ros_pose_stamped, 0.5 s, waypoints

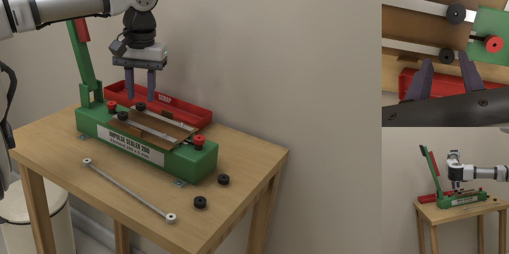R 746 103 119, 0 0 -100, -26 97 0, 36. Base. Camera 76 -327 487, 79 36 -49, 43 -90 5
pose: {position: {x: 0.7456, y: 0.1029, z: 0.1192}, orientation: {x: 0.129, y: -0.992, z: 0.002, w: 0.002}}
gripper: {position: 0.0362}
base: {forward: 0.0000, left: 0.0000, turn_left: 0.000}

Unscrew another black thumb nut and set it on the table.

pose: {position: {x: 0.7472, y: 0.1042, z: 0.0965}, orientation: {x: 0.116, y: -0.993, z: 0.002, w: 0.002}}
base: {forward: 0.0000, left: 0.0002, turn_left: 0.000}
